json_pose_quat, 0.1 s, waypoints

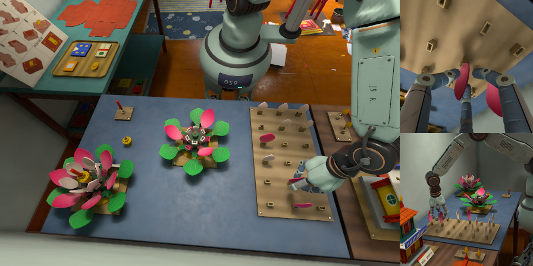R 504 189 62, 0 -18 -98, 100 0 0, 25, tips 0 -21 146, 18 11 146, -18 10 146. Base. Camera 687 -99 652, -50 -5 -86, -7 100 -1
{"arm": {"position": [0.504, 0.189, 0.062], "rotation": [0.062, 0.705, 0.704, -0.063], "gripper": 0.025, "thumb": [0.000, -0.021, 0.146], "index": [0.018, 0.011, 0.146], "middle": [-0.018, 0.010, 0.146]}, "base": [0.000, 0.000, 0.000]}

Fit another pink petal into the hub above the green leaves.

{"arm": {"position": [0.504, 0.189, 0.063], "rotation": [0.069, 0.707, 0.701, -0.062], "gripper": 0.017, "thumb": [0.000, -0.017, 0.146], "index": [0.014, 0.009, 0.146], "middle": [-0.014, 0.008, 0.146]}, "base": [0.000, 0.000, 0.001]}
